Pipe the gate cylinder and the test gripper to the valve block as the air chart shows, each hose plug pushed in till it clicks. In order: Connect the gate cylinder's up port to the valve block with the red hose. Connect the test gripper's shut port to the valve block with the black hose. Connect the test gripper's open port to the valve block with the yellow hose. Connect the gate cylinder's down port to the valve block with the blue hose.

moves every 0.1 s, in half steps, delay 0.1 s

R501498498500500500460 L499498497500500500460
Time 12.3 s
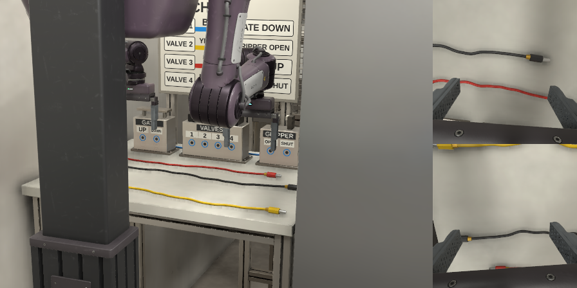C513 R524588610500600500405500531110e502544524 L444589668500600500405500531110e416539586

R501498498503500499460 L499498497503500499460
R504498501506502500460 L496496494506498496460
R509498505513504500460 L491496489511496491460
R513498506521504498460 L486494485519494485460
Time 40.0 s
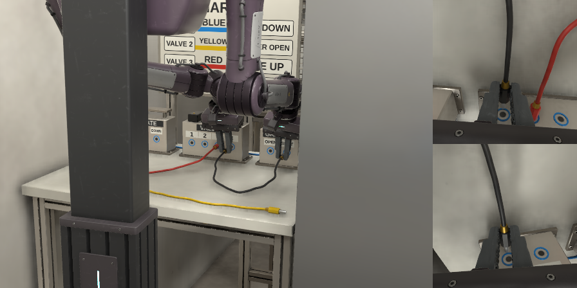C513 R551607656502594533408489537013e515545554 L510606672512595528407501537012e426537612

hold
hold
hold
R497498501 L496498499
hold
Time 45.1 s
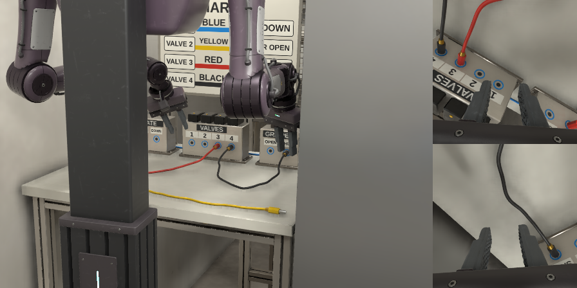C513 R551597632514597518438494578034e517543535 L473591676532584545406534503033e393543586

R494502433491536501500 L436518444497468482500
R493502435494534500500 L439520434496468486500
R492502434494534500500 L438522430492466491504
R492502432493534502500 L436524431490466497500
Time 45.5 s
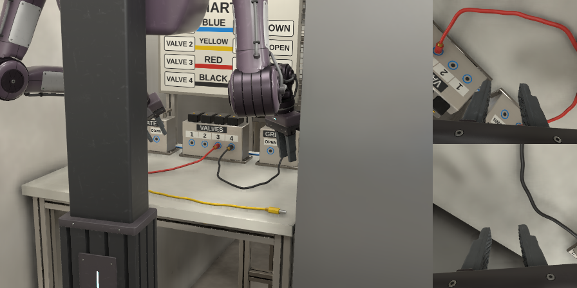C513 R550598618517598509461498592034e521539525 L459595664531580551413546480033e383539568

R492502432493536502500 L435524435487466500500
R490504434494536500500 L432520436486466504500
R487504435494534500504 L431518440485468508500e484478465
R484506432494534500500 L432518443482470511500e485482476
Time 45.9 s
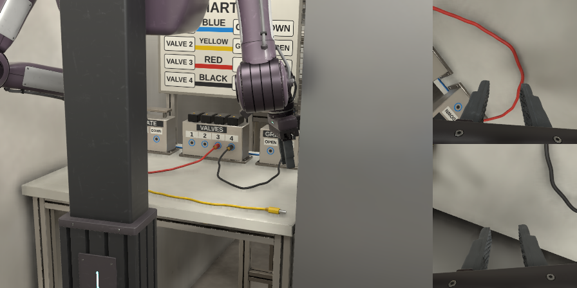C513 R548598603517598499488503599034e523535516 L444600650518585550422544455037e379532555

R480508433496536501500 L432516445481470513500
R471512432498536499500 L432514445481470513500
R465516432501536498500 L434514445481470513500
R458522434501534496500 L437514448481472513500
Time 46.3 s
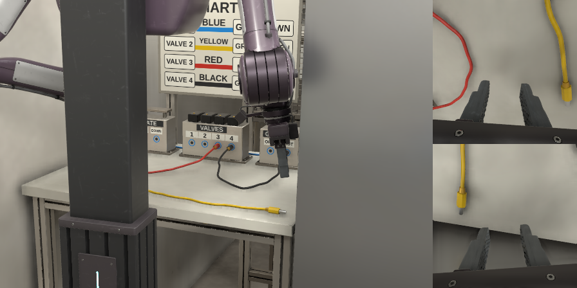C513 R544600589516598492515506599038e524529508 L430603637501592540432530433037e376528550

R452526441503530497500 L442514452484474512500
R462520456503522499500 L457510465489480509500
R475512473503514499500 L473506479492488506500
R489506488 L488502492
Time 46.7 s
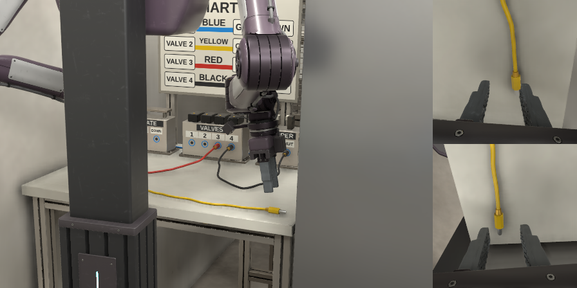C513 R535605576516598490537503593038e522523500 L418606627487595528445517418037e375526548

L496500499
hold
L500500500
hold
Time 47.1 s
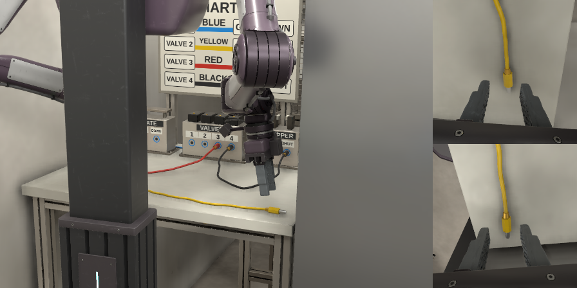C513 R533606574516598490539503592038e522522499 L416606626485595526446514417037e375526548

hold
L500500500
L502502501
hold
R502500501
